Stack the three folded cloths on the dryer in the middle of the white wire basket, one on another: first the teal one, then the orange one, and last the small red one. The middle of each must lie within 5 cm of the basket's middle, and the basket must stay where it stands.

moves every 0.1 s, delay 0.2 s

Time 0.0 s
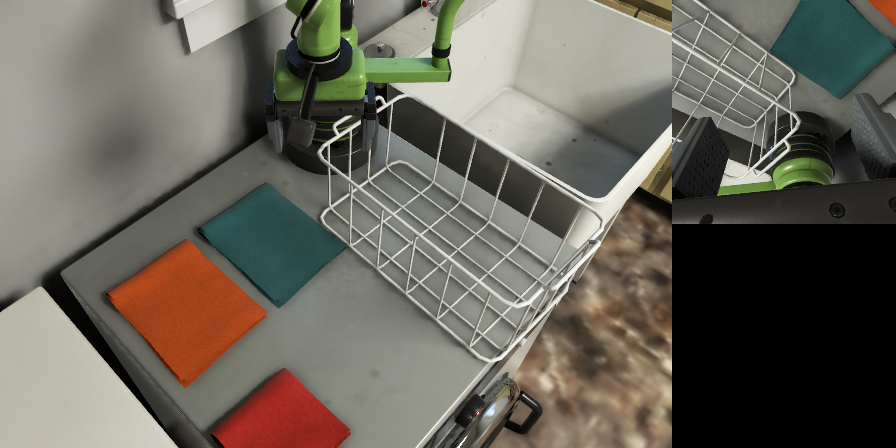C552 R498625376500600500400500498094

hold
R497506498502501500500
R492514496504504499495
R484526494507508499500
R477537494509511498496
R471544500508514498500
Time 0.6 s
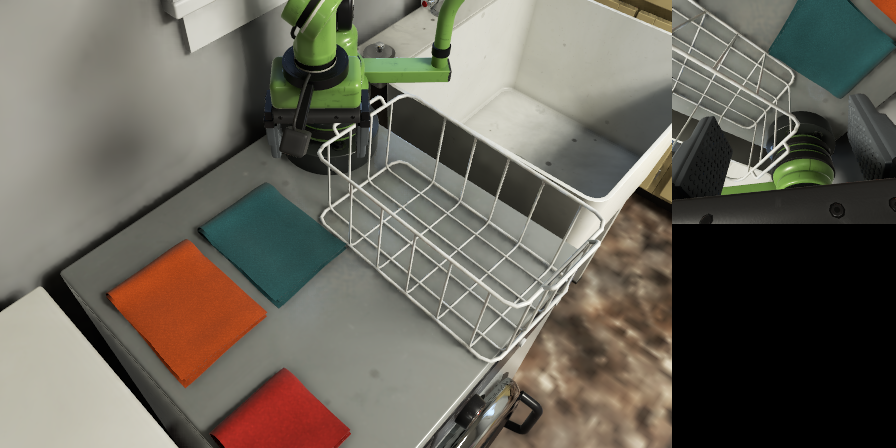C552 R496628375500600503400500500089

R467546509506517498496
R465545519503519499500
R465542527501520500496
R465540532499520500500
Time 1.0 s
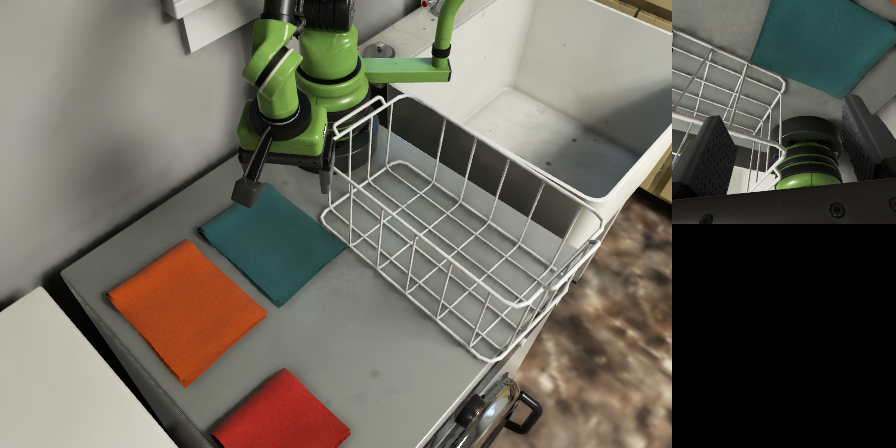C552 R487643375504599511402502517081

R465539534499520500496
R465538535499520500500
R466538535499521499496
R468538534500521499500
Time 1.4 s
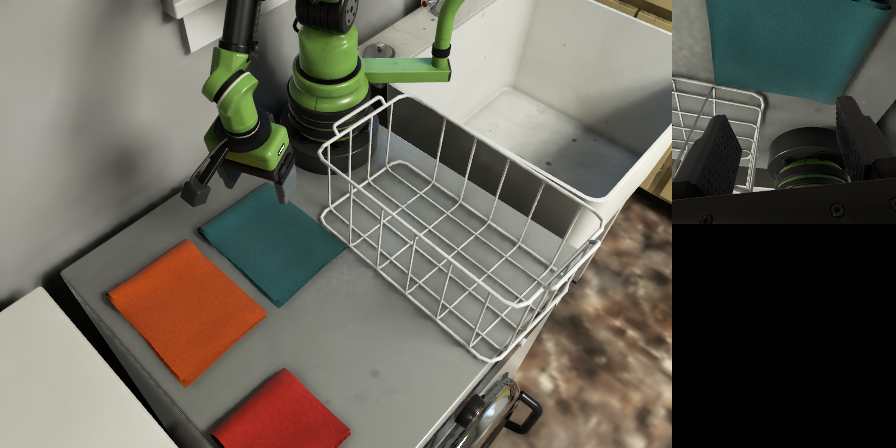C552 R474657386508599510408503540073

R470538532500520499500
R475533527501517499500
R482527520501514499500
R489518512501509499500
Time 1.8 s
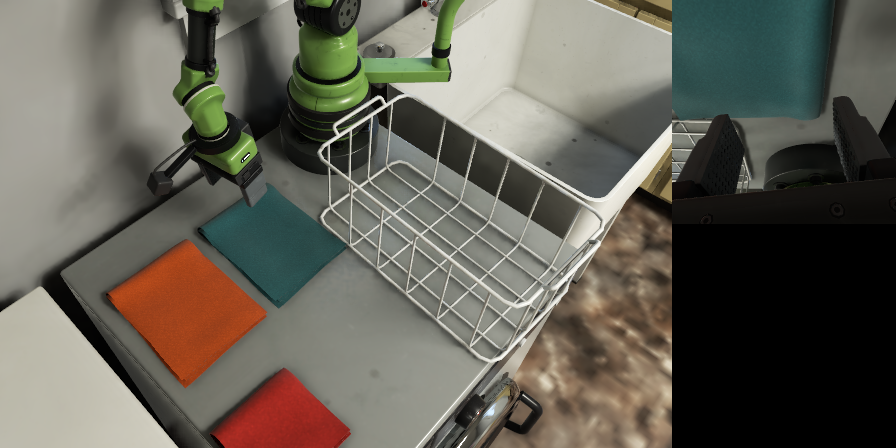C552 R463670397512599507421505561069

R495509506500505500497
R498503502500502500497
hold
hold
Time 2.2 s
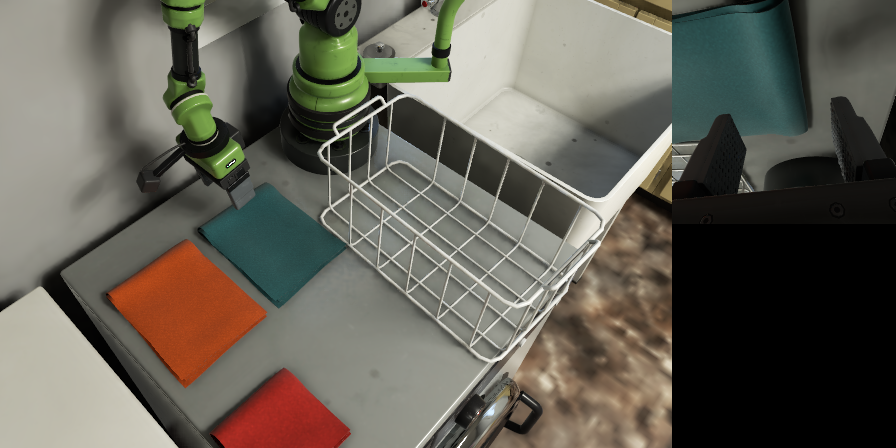C552 R460676401514599506428506569066

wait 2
R501510500
R502521500
R503531500
R503533501
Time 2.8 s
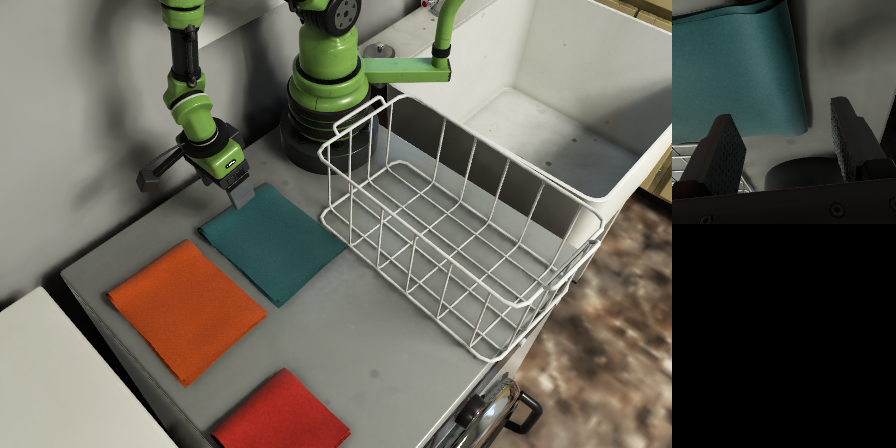C552 R459677401514599506428506569066

R502529501
R502522501500500501483
R504513498
R506506495500500500473
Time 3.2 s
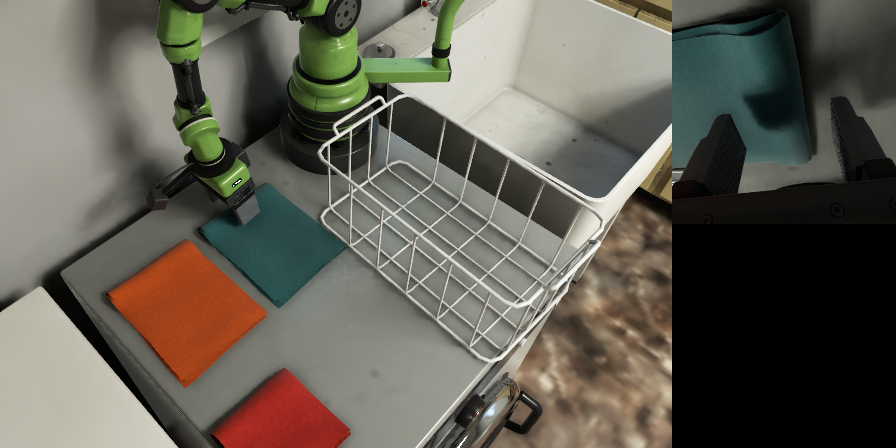C552 R460687401514599506428506569066

R507503493
R507503493500500500490
R507503493501500500490
R507503494501500500490
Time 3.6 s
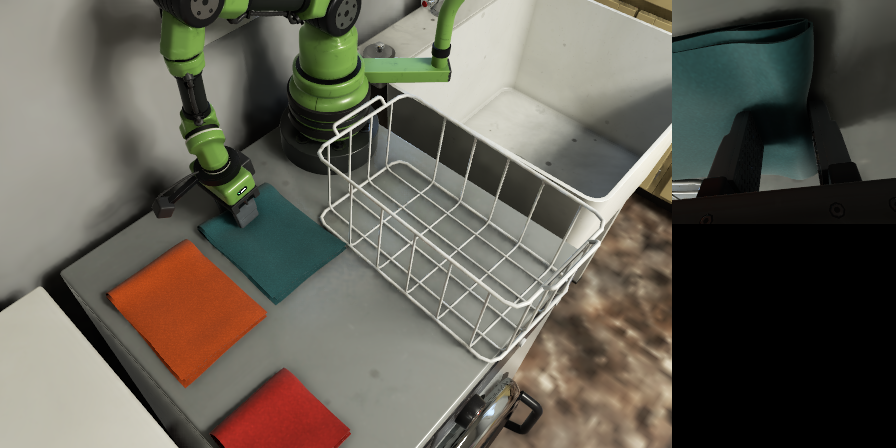C552 R462690400513599506428506569037

R507502495501500500490
R506503496501500500490
R504503497501500500491
R502503498500500499494
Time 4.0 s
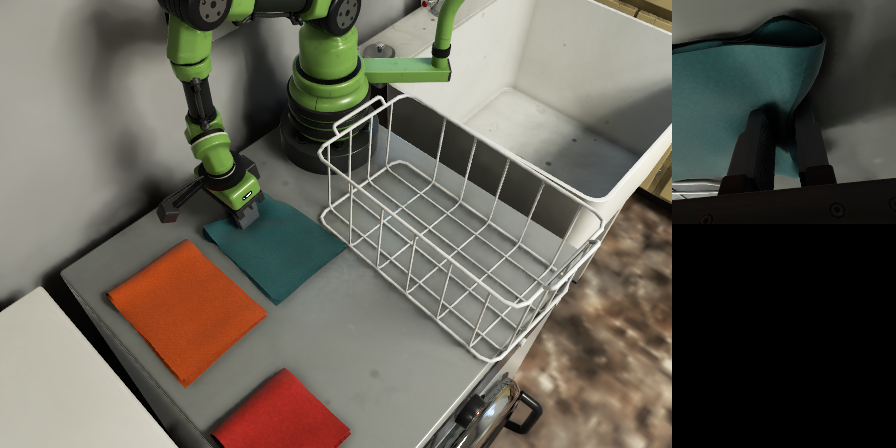C552 R464690397513599506428505569019

R502503499500500499494
R501503500
hold
hold
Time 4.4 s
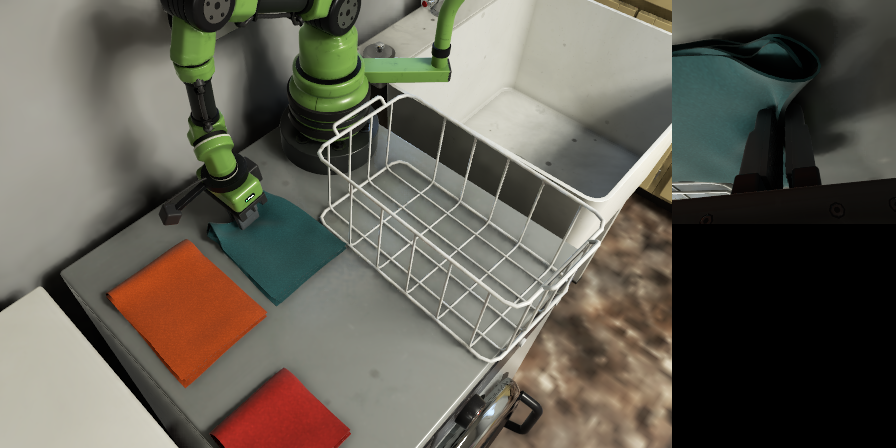C552 R465690396513599506428506569007

hold
R504492496500501500500
R507480490
R511465483499502501500
R514453477499503501500
R518446474499503501500
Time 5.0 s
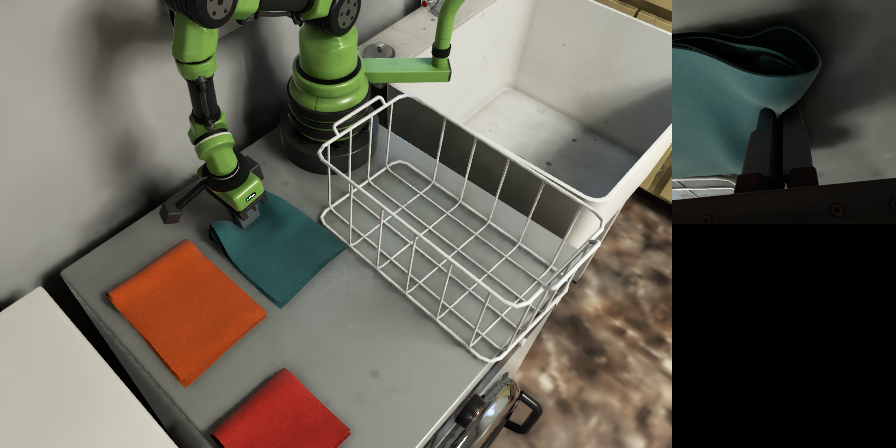C552 R466687395513599505428506570004

R521444471499503501490
R523444471
R525445470499502501500
R526445470
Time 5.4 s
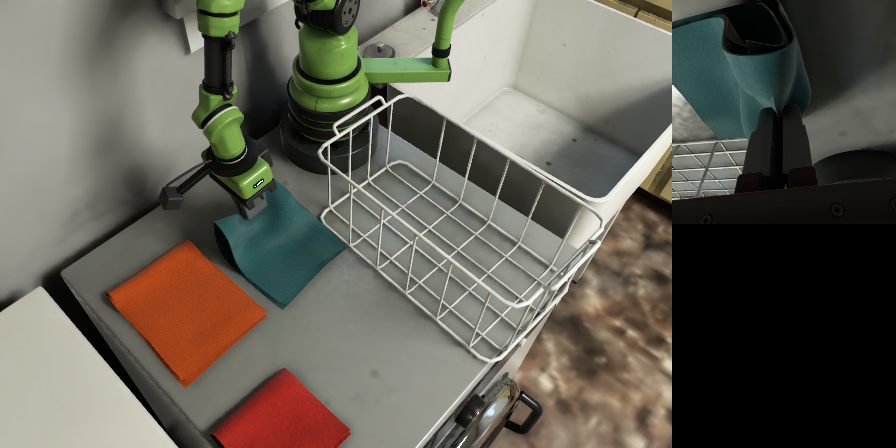C552 R472670387511599504430505572004

R527446470500502500500
R527446470
R525447471499502499500
R521454475
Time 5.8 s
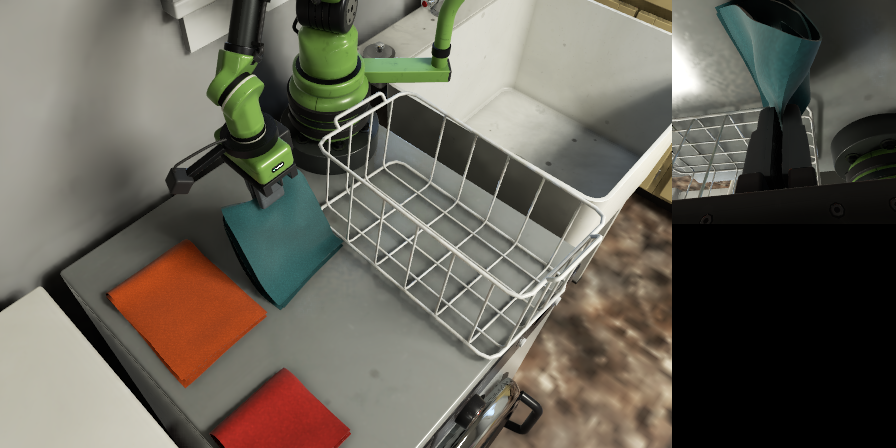C552 R480652377510599503432505573004

R516465481
R510479489
hold
hold
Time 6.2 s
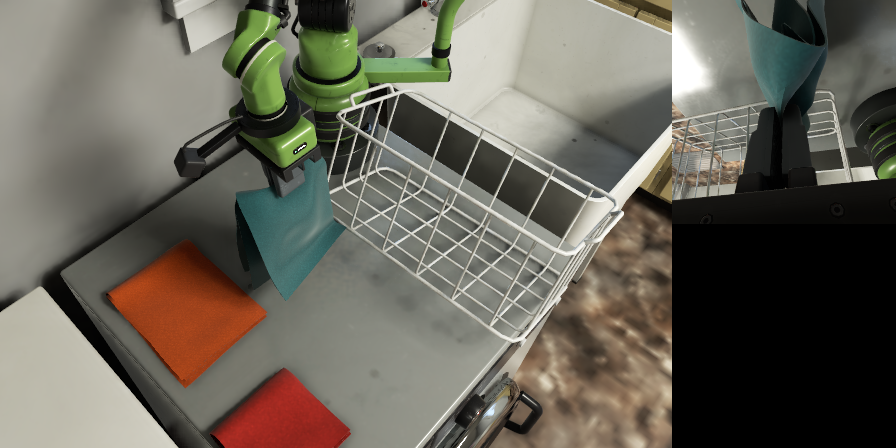C552 R488636368510599502433505574004

hold
hold
hold
R500500500
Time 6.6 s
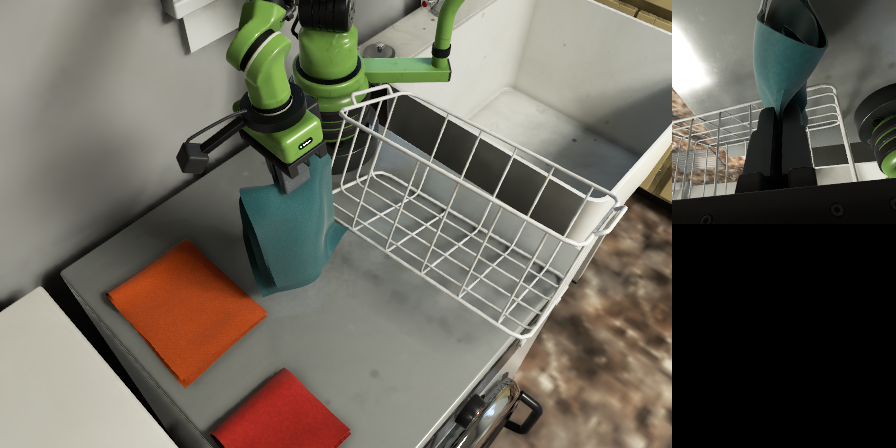C552 R489634367511599502433506574004

hold
hold
hold
hold
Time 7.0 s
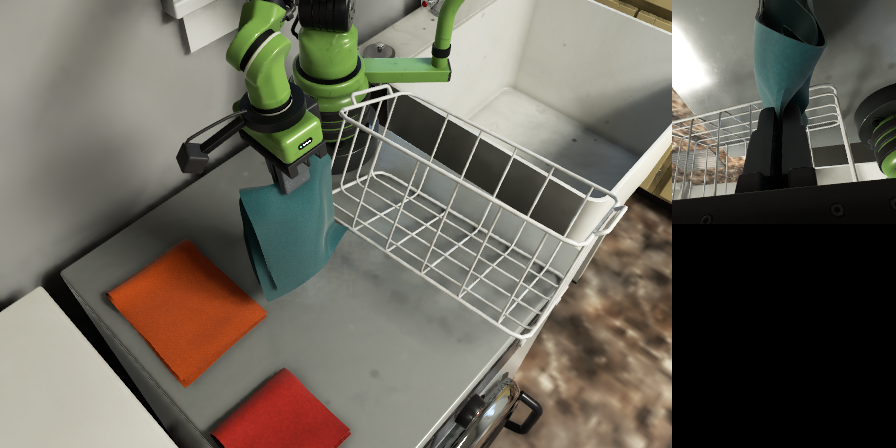C552 R489634367511599502433506574004

hold
hold
hold
hold
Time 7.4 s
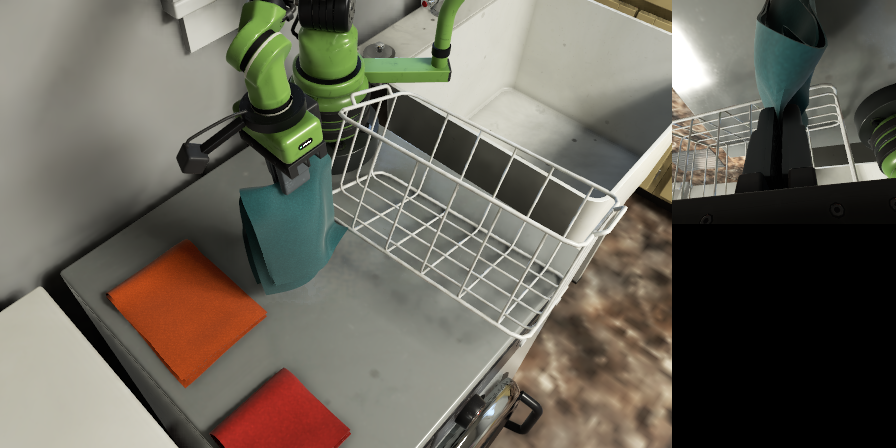C552 R489634367511599502433506574004

hold
hold
hold
hold
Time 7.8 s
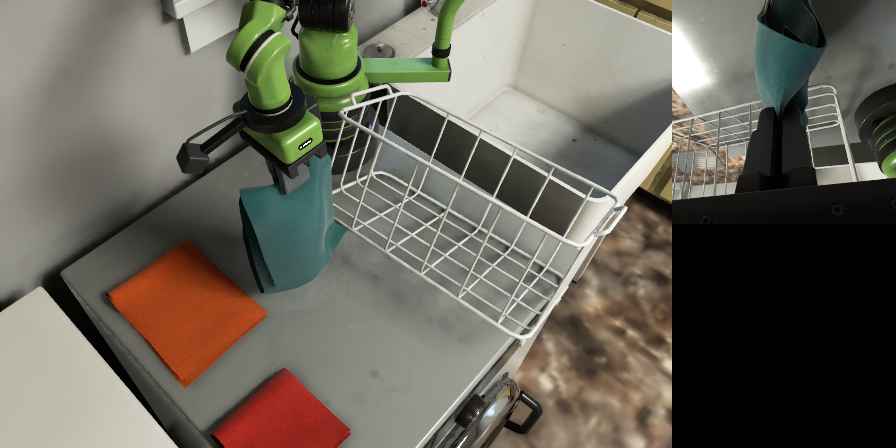C552 R489634367511599502433506574004

hold
hold
hold
hold
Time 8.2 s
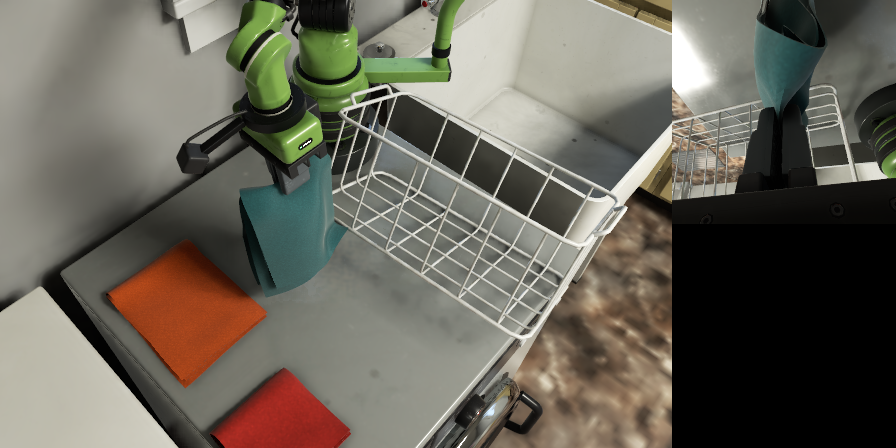C552 R489634367511599502433506574004

hold
hold
hold
hold
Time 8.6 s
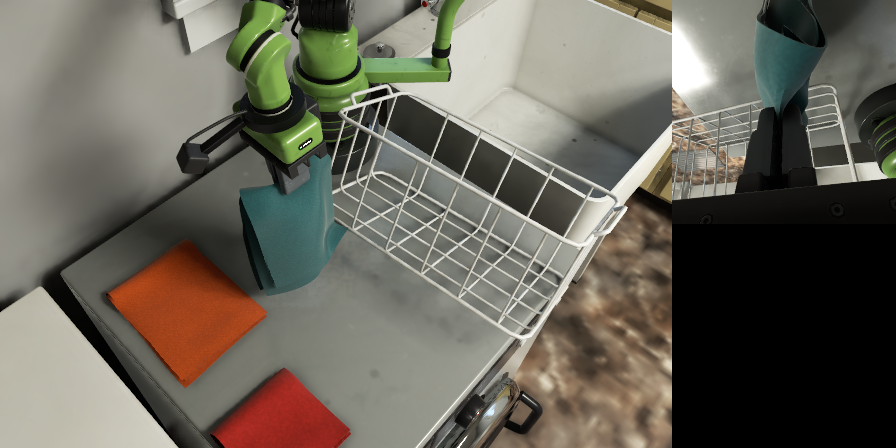C552 R489634367511599502433506574004

hold
hold
hold
hold
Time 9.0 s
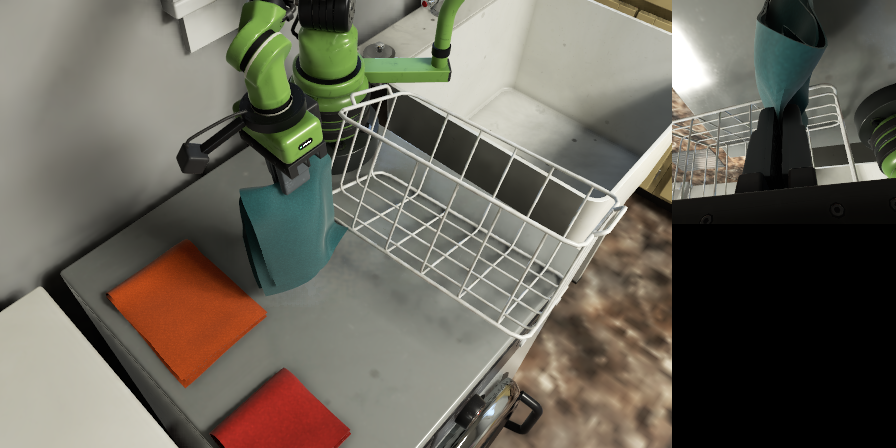C552 R489634367511599502433506574004

hold
hold
hold
hold
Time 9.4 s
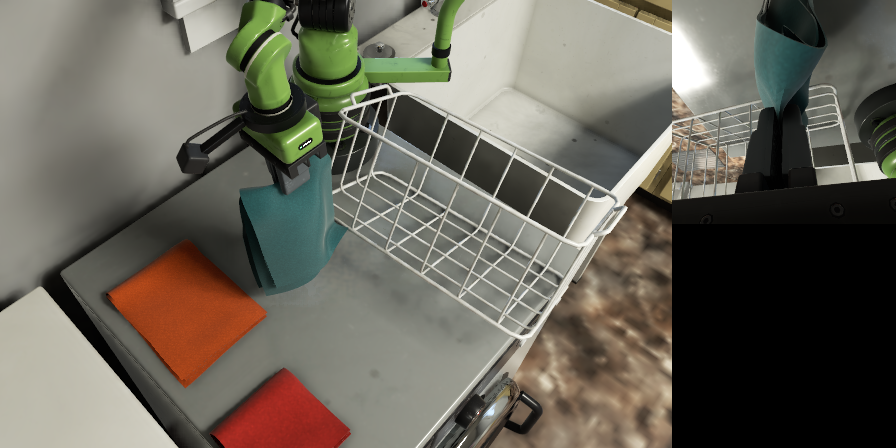C552 R489634367511599502433506574004

hold
R501498499
R506489495
R512478489500499500500
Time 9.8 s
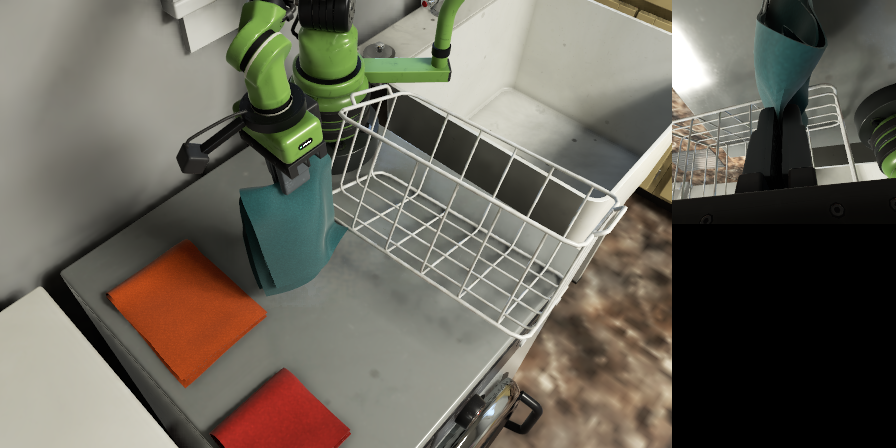C552 R489634367511599502433506574004

R520464483499498500500
R526453479498498501500
R530446478496498500500
R532443478495498500500
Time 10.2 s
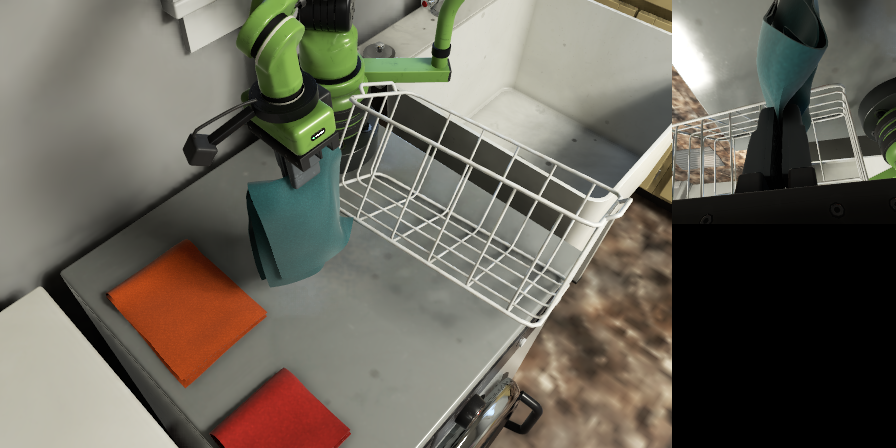C552 R494626363510599501432506573004

R534442481493498499500
R538443485492498498500
R544448492491498497500
R551454499492498496500
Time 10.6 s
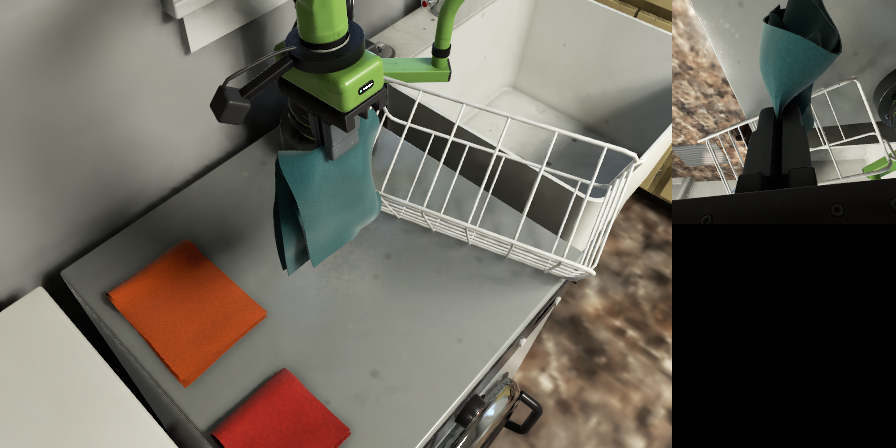C552 R505607356509599496430510571004

R557464508493497497500
R561475516496497498500
R563487523498497500500
R563495529500496500500
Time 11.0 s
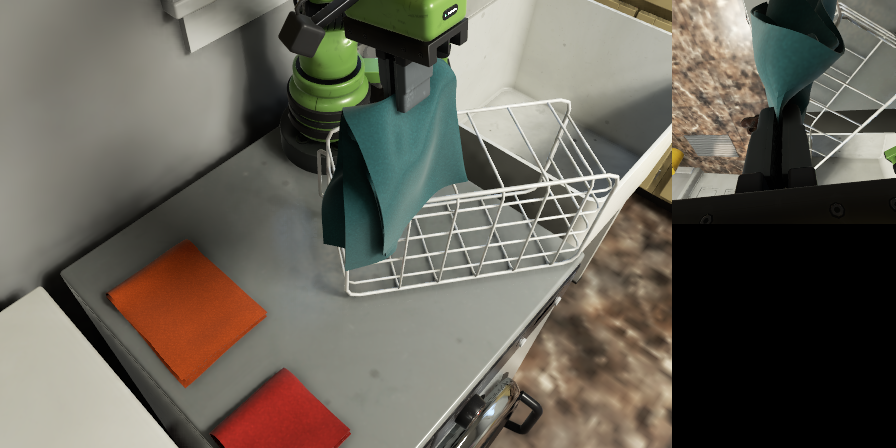C552 R522592357513598487429518568004

R561499534502496501500
R560501537502496501500
R559506536503497501500
R558513533503497501500
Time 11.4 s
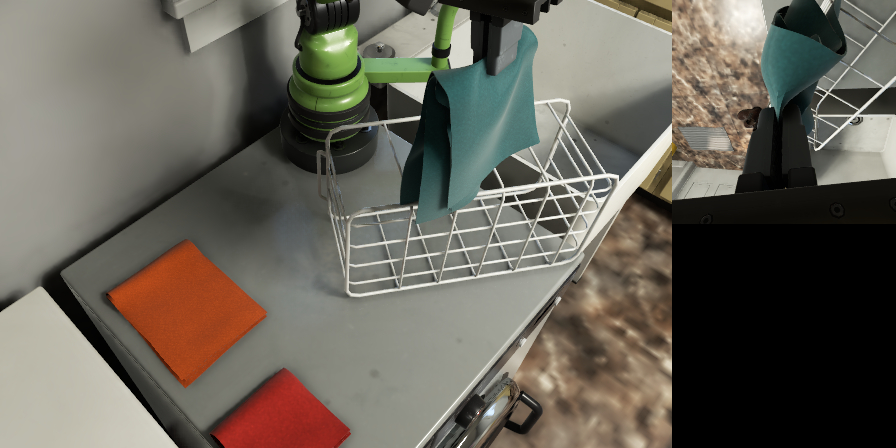C552 R543590367512598487426517565004

R552528522505497502500
R544542509506498502500
R534555496508499503500
R526562488508500502500
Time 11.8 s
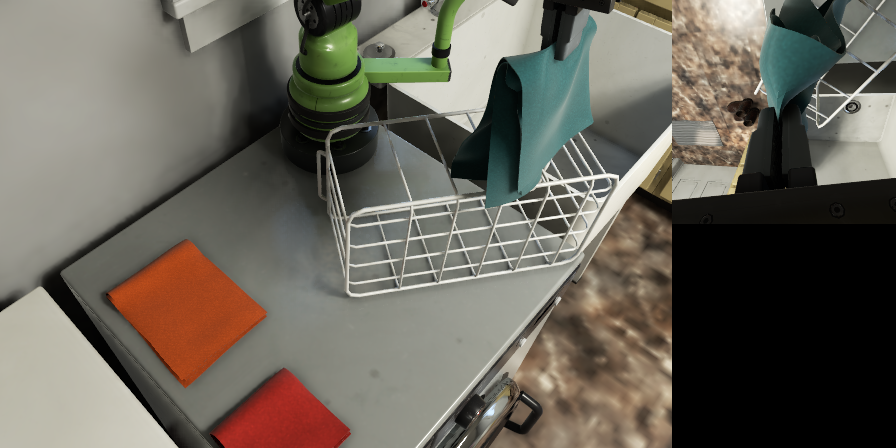C552 R562595377510599492423513563004

R519566484508500502500
R514568484507500501500
R509568487506500501500
R504568491505500501500
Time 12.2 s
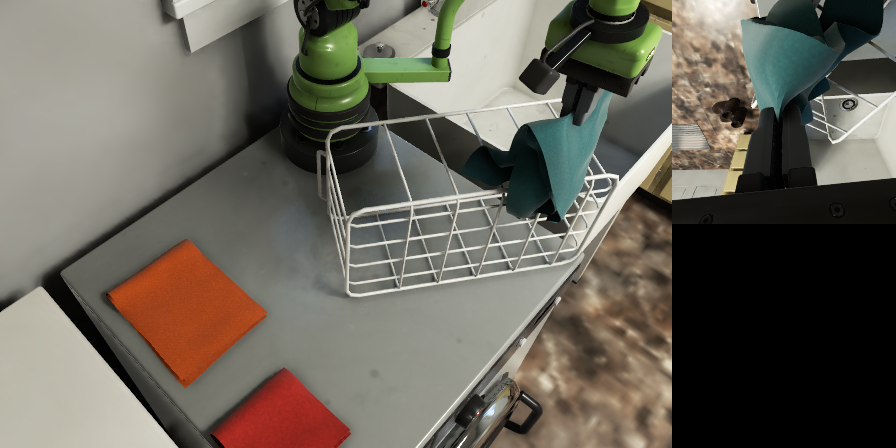C552 R571616374507600501423505563004

R495564500505501500500
R486560509504501500500
R476552518504501500500
R500501500500500500500
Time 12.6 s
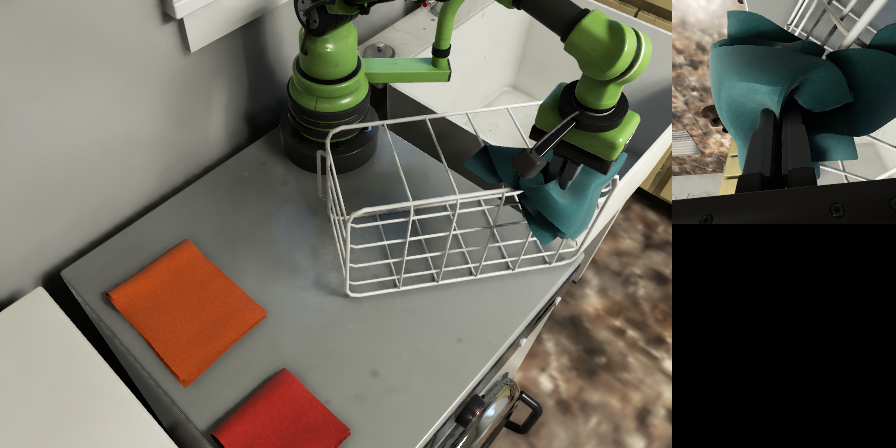C552 R572637371506600507423501563004

R501501499
hold
hold
hold
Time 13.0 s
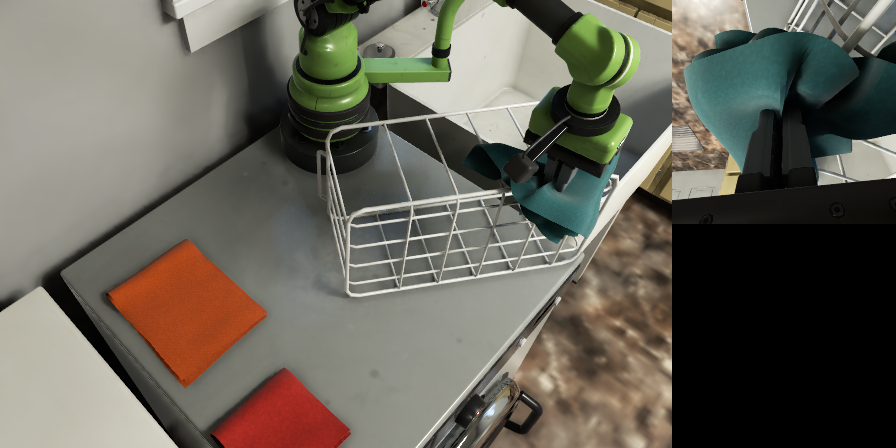C552 R572637372508599507423502563004

hold
R498493500497500499500
R497484501495501498500
R496475501493501497500
R495471501492501497500
R495469501492501497500
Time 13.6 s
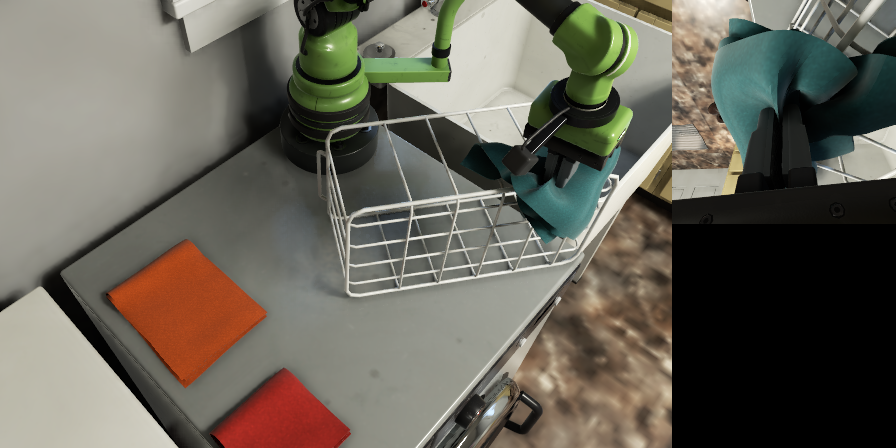C552 R571634372510599503423506564004

R495469501491501497500
R495469502492501496500
R495469502492501496500
R495469501492501496500
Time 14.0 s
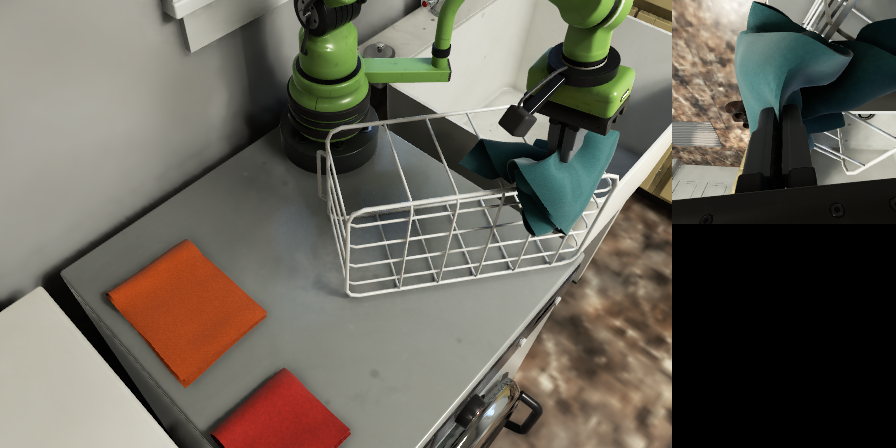C552 R570624372514599493424515563004

R495469501491501496500
R495470501492501496500
R495473501493501497500
R497482501495501498500
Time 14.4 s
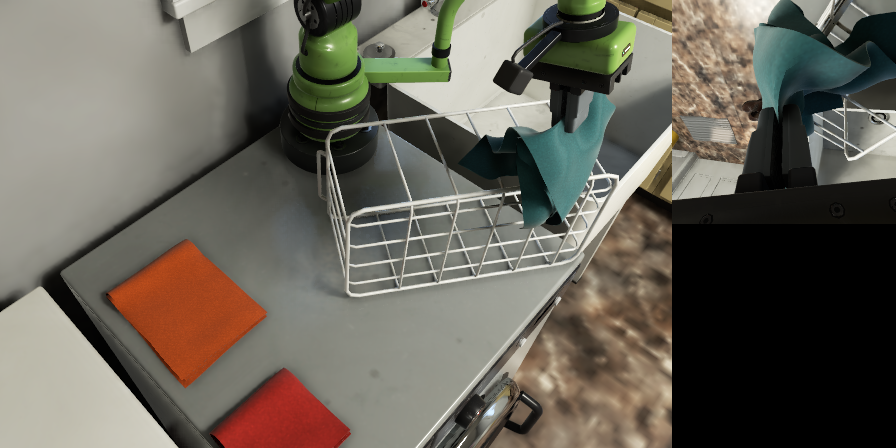C552 R568613372519597483426525562004

hold
hold
hold
hold
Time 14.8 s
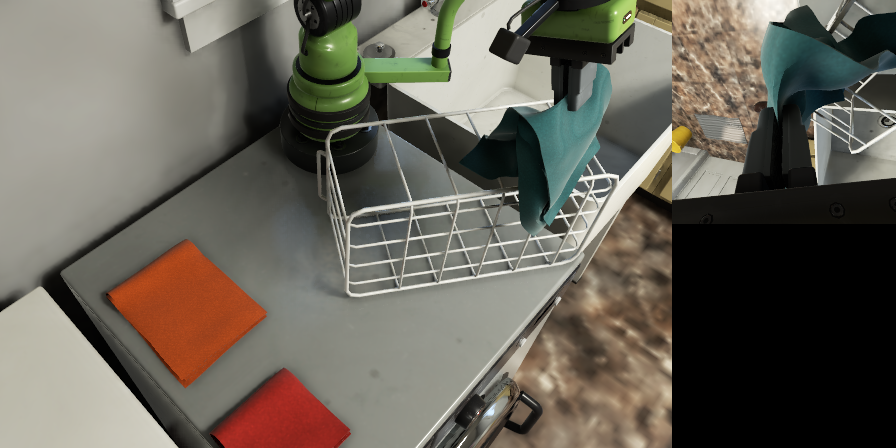C552 R567607373521595478427530561004

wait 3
R501490495497500498500
R501481491494501495500
R502472488491501493500
R502469486490501492500
R502467486489501492500
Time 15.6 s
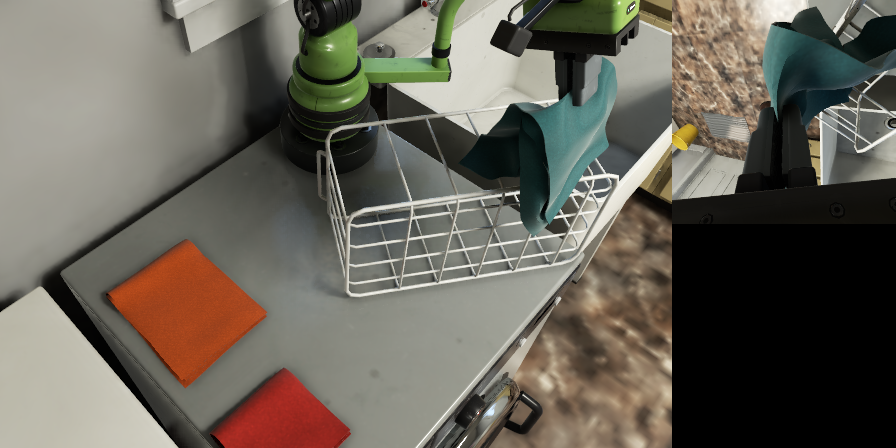C552 R567604371524594474429535561004

R502466485489501492500
R502465485489501491500
R502465485489501491500
R502466485489501491500
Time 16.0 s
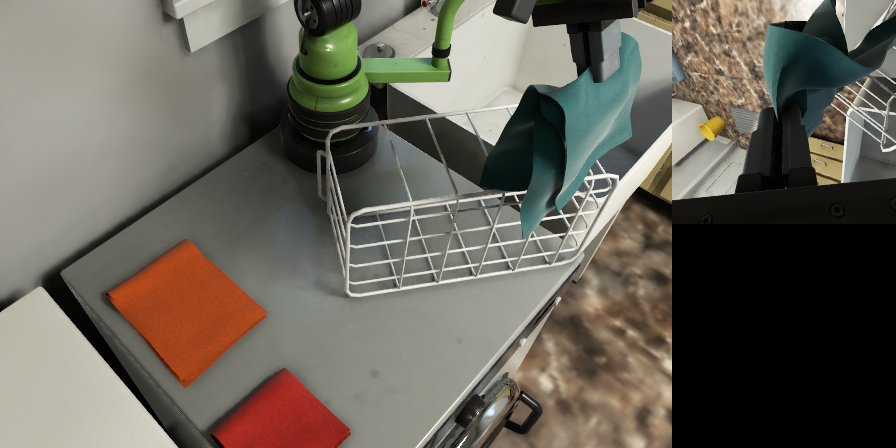C552 R568592366532587462433549556004

R503466486489501491500
R503469487490501492500
R502472488491501493500
R501482492494501495500
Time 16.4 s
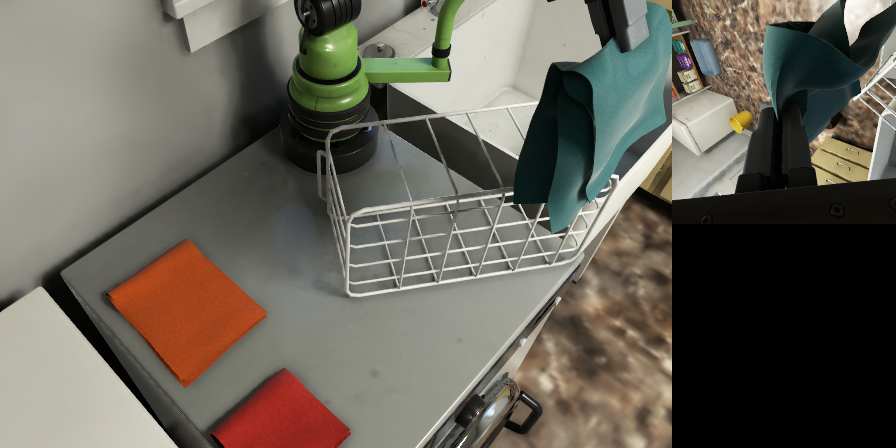C552 R569581361540578452440562550004

R500490496
hold
hold
hold
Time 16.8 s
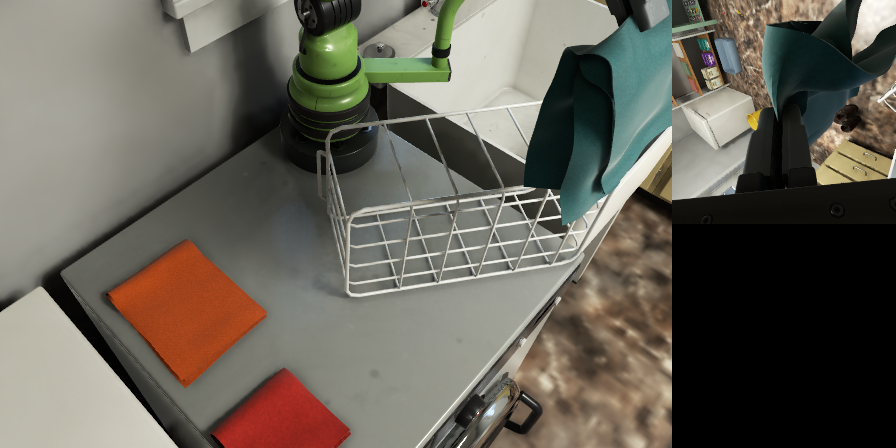C552 R569575359544572447444568546004

hold
hold
hold
hold
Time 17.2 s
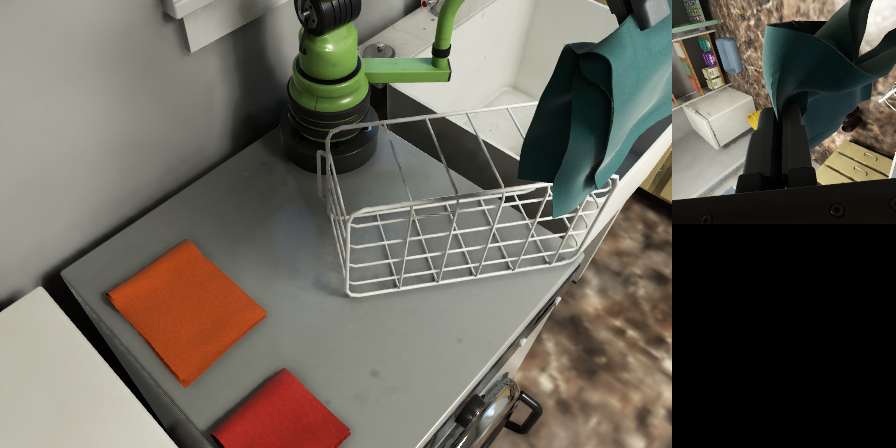C552 R569575359544572447444569546004

hold
hold
hold
hold
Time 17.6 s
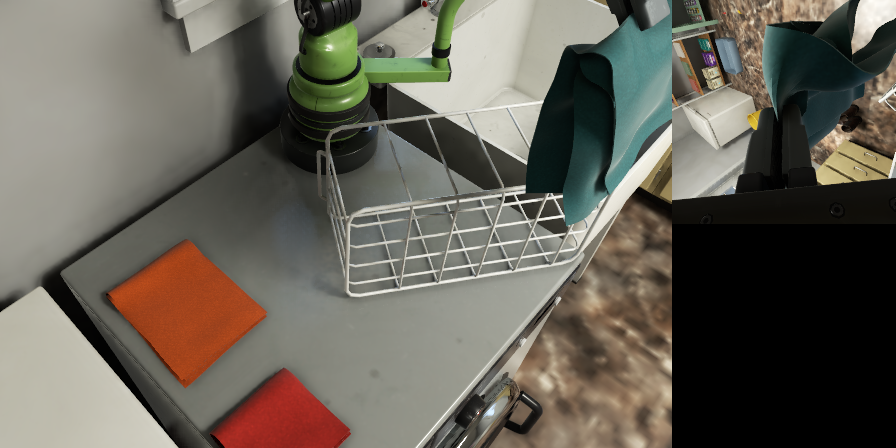C552 R569575359544572447444569546004

hold
hold
hold
hold
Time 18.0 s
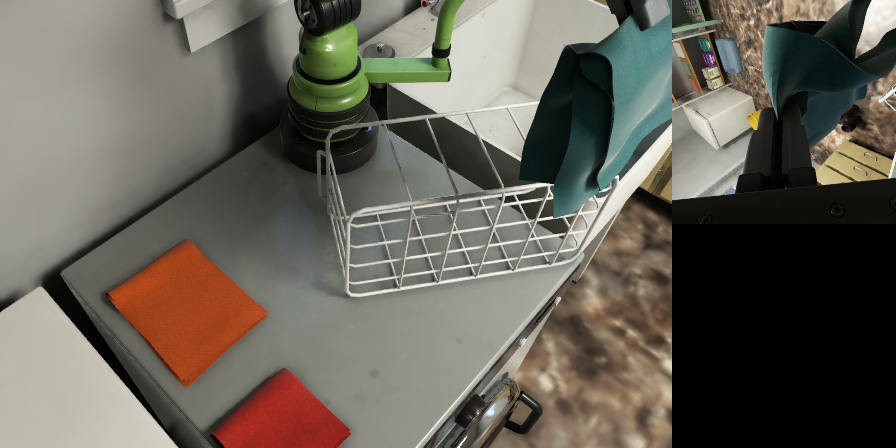C552 R569575359544572447444569546004

hold
hold
hold
hold
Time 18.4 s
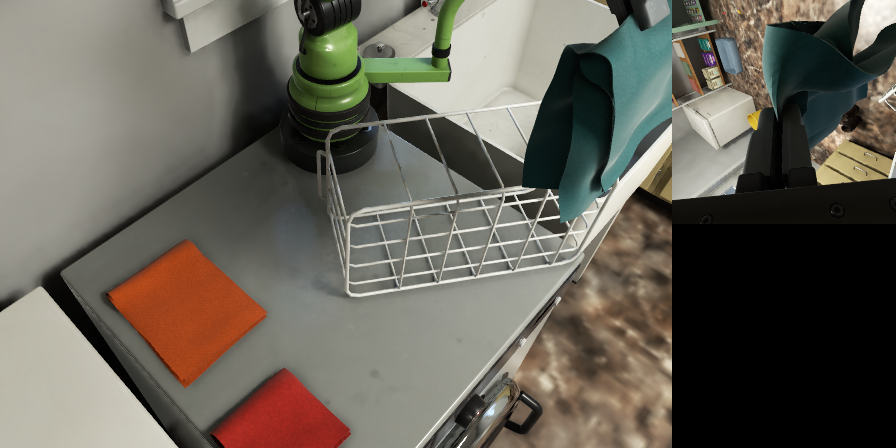C552 R569575359544572447444569546004

hold
hold
hold
hold
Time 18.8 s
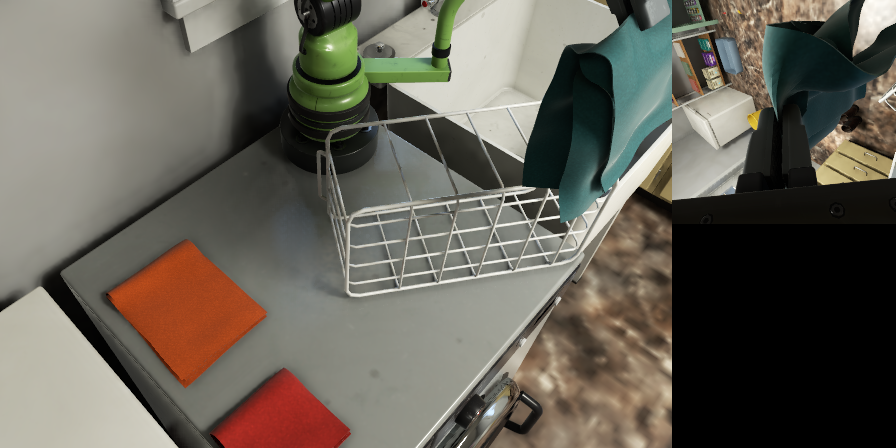C552 R569575359544572447444569546004

hold
hold
hold
hold
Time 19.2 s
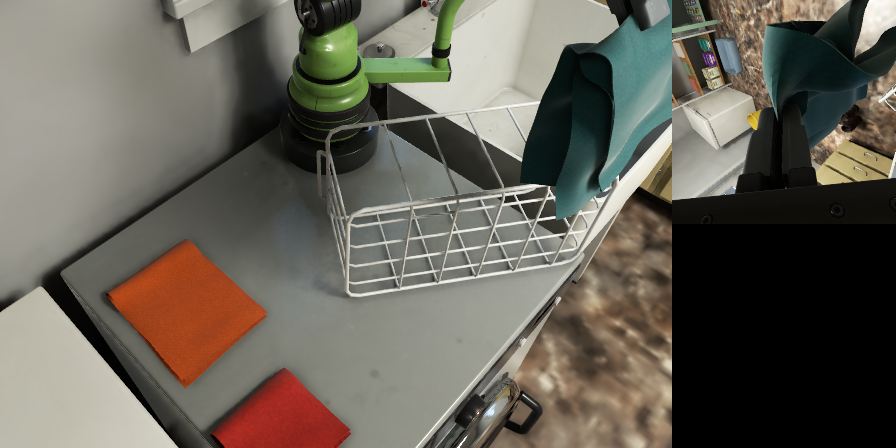C552 R569575359544572447444569546004

hold
hold
R494500489498502500500
R488501477495503500500
